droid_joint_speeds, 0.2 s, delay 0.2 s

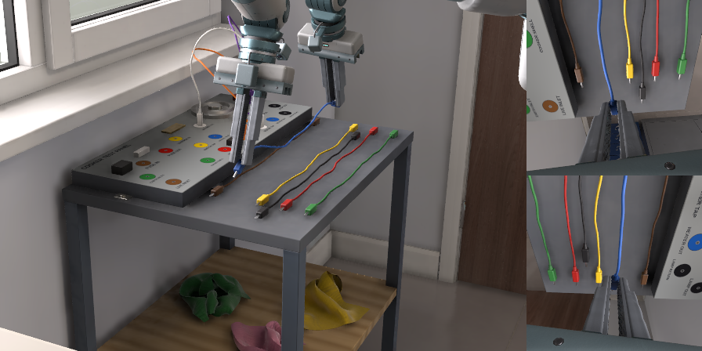R joints 101 26 -123 110 85 -82 -1, 549 -214 863, 2 -37 -93, 99 -9 6, 11. L joints 100 31 -120 111 85 -81 -8, 557 224 870, 2 31 -95, -100 -4 -3, 11. Torso joints 699. Base. Camera -82 1503 1394, 39 -84 -36, -90 -43 1

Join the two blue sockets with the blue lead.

[0.03, 0.50, 0.18, 0.12, 0.05, 0.34, -0.19, 1.00, -0.10, 0.36, 0.26, 0.08, 0.07, 0.45, -0.20, 1.00, 0.000, 0.000, 0.000, 0.00]
